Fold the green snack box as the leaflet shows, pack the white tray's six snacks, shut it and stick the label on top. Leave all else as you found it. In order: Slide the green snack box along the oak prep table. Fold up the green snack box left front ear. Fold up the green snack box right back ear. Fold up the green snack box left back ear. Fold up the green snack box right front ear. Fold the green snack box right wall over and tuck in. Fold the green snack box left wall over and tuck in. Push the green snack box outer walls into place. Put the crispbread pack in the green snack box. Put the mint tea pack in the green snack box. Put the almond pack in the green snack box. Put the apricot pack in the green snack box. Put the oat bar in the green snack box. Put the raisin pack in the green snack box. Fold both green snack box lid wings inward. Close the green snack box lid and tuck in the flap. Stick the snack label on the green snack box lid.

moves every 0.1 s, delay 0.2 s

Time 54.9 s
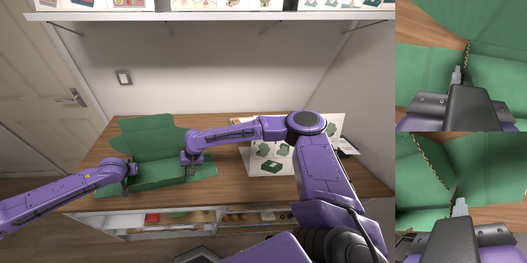C543 R484640332483599497597517518000e570561323 L420644336490585551598500519007e374576245 E482543

R476501476
R486501483
hold
hold
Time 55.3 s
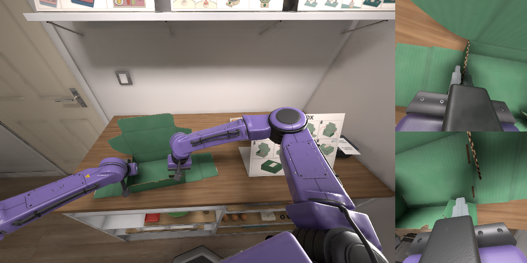C543 R474640326483599497597517518000e563560324 L420644336490585551598500519007e374576245 E482543

hold
hold
R503481511500499499500e506494498
R508462521500499498540e510487496
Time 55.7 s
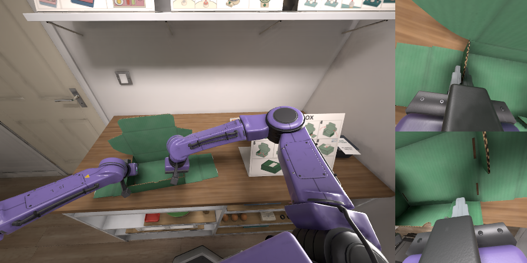C543 R473640324483598497597517518000e561559324 L420644336491585551598500518007e374576245 E482543

R518448529501499495540e515478493
R528450529501500492540e517475491
R542465528501500491521e526481490
R553481528501500492500e534491490
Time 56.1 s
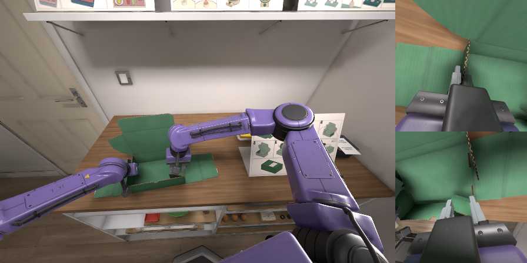C543 R476629330486599498597515519050e564556323 L420644336491585552598500518007e374576245 E482543

R562493528501500493500e543500489
R566499527501500493500
R567502527501500494500 L498508500501499498500
R566504526500500494500e544508483 L497508500502499496500
